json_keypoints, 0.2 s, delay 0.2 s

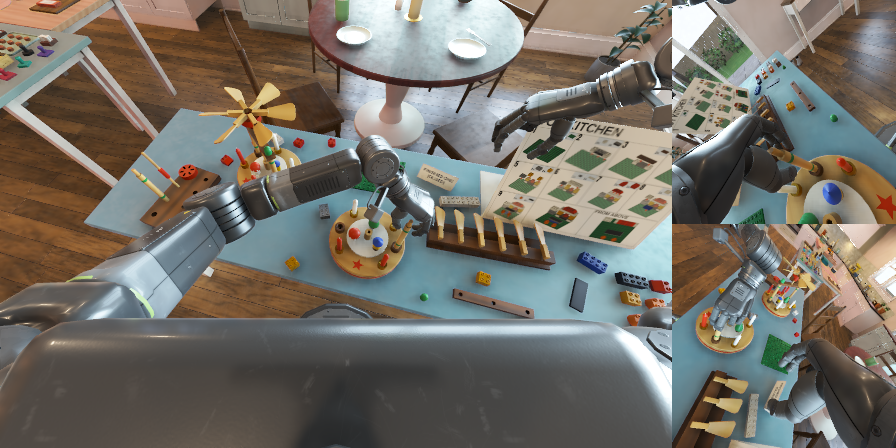R 433 -380 331, 0 0 -100, 42 91 0, 51, tips 15 14 124, 24 79 125, 6 80 125, -10 40 66, -21 39 60. L 328 -177 173, 0 -2 -100, 27 96 -2, 26, tips 15 -27 124, 24 -69 125, 5 -67 125, -10 -40 58, -22 -41 53. Base. Head 0 62. Camera 57 -3 705, 47 0 -89, 0 -100 0
{"right": {"points": [432.2, -380.3, 451.1, 417.9, -412.6, 331.0, 447.4, -348.1, 331.1], "thumb": [15.0, 13.7, 124.3], "index": [23.8, 79.4, 125.4], "middle": [5.9, 79.7, 125.5], "ring": [-10.0, 40.5, 66.1], "little": [-21.2, 39.1, 59.6]}, "left": {"points": [328.0, -175.1, 292.6, 333.9, -155.2, 172.1, 321.1, -199.8, 173.1], "thumb": [14.8, -26.7, 124.4], "index": [23.7, -68.8, 125.1], "middle": [5.4, -67.5, 124.9], "ring": [-10.0, -40.3, 58.3], "little": [-22.3, -41.2, 53.2]}, "base": [0.0, 0.0, 0.000], "head": [0.002, 1.083]}

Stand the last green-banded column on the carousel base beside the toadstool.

{"right": {"points": [432.2, -380.4, 451.0, 417.8, -412.7, 331.0, 447.4, -348.0, 331.1], "thumb": [15.3, 13.9, 124.4], "index": [23.7, 78.9, 125.4], "ring": [-10.0, 41.0, 65.5], "little": [-20.9, 39.2, 59.7]}, "left": {"points": [327.8, -175.2, 300.1, 334.5, -152.8, 179.6, 320.3, -202.4, 180.7], "thumb": [14.8, -23.7, 124.3], "index": [23.7, -71.0, 125.1], "middle": [6.4, -70.2, 124.9], "ring": [-10.3, -40.0, 63.7], "little": [-20.9, -38.8, 57.8]}}
